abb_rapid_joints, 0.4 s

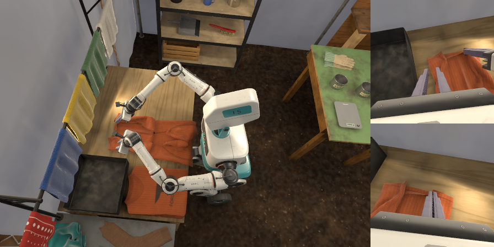R joints -61 147 49 85 -90 47 61, 669 -236 846, 55 0 -83, -11 -99 -7, 2. L joints 87 5 -63 64 -118 86 37, 644 -34 911, 43 -25 -87, -31 -94 11, 25. Torso joints 207. Base. Camera 381 546 2304, -9 -45 -89, -99 10 6
T_ROB_R: MoveAbsJ [-60.8,146.9,49.4,84.8,-90.5,47.1,60.7], vmax, fine, tool0;
T_ROB_R: g_MoveTo 2.0;
T_ROB_L: MoveAbsJ [87.1,4.8,-62.8,64.3,-117.7,85.6,37.1], vmax, fine, tool0;
T_ROB_L: g_MoveTo 25.0;
Set_torso [206.5];
Set_base [0.0,0.0,0.0];

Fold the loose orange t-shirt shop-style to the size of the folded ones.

T_ROB_R: MoveAbsJ [-62.4,146.6,50.5,85.6,-93.3,45.6,62.6], vmax, fine, tool0;
T_ROB_R: g_MoveTo 2.3;
T_ROB_L: MoveAbsJ [87.3,4.7,-62.7,64.2,-117.7,85.7,37.1], vmax, fine, tool0;
Set_torso [204.5];
